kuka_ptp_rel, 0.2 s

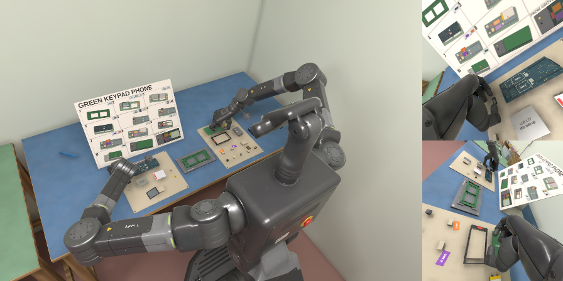R joints -66 147 32 87 -10 26 101, 517 -179 46, 0 0 -100, 35 93 0, 13, tips 17 28 106, 18 67 108, 6 44 74, -10 40 66, -22 39 60. L joints 63 63 -81 103 42 -52 59, 510 317 0, 0 -2 -100, -100 -6 0, 11, tips 17 -29 107, 18 -65 108, 6 -44 74, -10 -40 66, -22 -39 60. Torso joints 294. Base. Camera -212 437 1015, 53 -41 -74, -54 -84 9

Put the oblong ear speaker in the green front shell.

R: GRIP(12.2)
L: PTP_REL {A1 -0.09, A2 -0.06, A3 0.02, A4 0.06, A5 -0.17, A6 -0.05, A7 0.15}
L: GRIP(10.8)
